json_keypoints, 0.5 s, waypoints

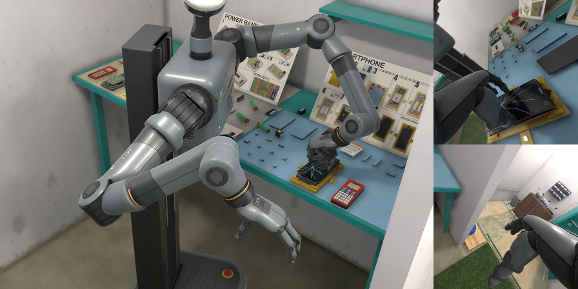R 353 -494 254, 0 0 -100, 100 0 0, 96, tips 17 -13 122, 29 106 123, 6 107 125, -18 107 121. L 443 113 52, 0 1 -100, 95 -30 -1, 31, tips 15 -14 124, 26 -79 125, 6 -45 63, -14 -43 56. Base. Camera 424 -1248 1026, -20 80 -57, 97 25 2
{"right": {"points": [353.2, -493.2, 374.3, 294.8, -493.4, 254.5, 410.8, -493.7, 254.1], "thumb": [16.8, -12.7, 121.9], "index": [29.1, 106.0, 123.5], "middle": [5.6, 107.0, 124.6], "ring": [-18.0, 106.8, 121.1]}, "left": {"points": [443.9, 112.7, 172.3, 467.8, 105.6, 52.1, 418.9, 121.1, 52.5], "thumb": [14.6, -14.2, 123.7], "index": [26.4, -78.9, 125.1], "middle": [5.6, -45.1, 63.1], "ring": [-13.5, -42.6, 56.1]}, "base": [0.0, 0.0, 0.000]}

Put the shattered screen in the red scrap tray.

{"right": {"points": [353.5, -493.2, 374.5, 294.9, -493.4, 254.8, 410.9, -493.6, 254.2]}, "left": {"points": [444.5, 112.3, 223.7, 461.1, 107.5, 103.5, 426.7, 118.4, 103.8], "thumb": [18.7, -39.3, 118.6], "index": [24.5, -54.0, 119.1], "middle": [5.6, -44.9, 62.8], "ring": [-13.4, -42.3, 56.4]}}
